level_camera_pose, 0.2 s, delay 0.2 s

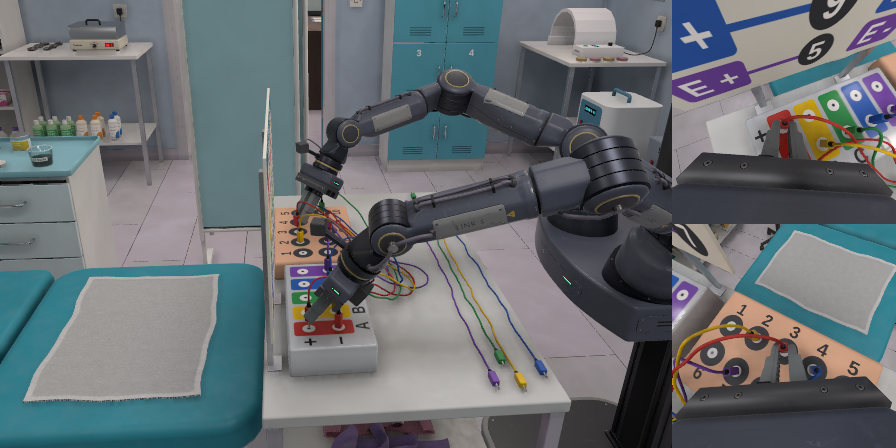R -77 591 1293, -45 82 -36, -63 0 78, 11. L -32 575 869, -53 82 21, 37 0 93, 11. Base. Camera 672, 0 43 90, 100 -1 0
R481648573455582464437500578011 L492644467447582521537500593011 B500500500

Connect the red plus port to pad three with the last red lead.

R481650573455582464437500578000 L492646467447582521537500593000
